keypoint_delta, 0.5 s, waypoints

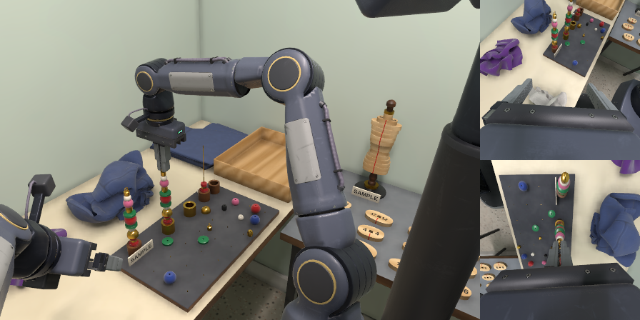R -172 490 798, 0 100 0, -88 0 48, 3. L -244 460 452, 9 76 65, 99 0 -14, 110. Camera 1489, 2 51 86, 100 -3 0

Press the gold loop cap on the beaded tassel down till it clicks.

R500519499498500502506500497 L500500499
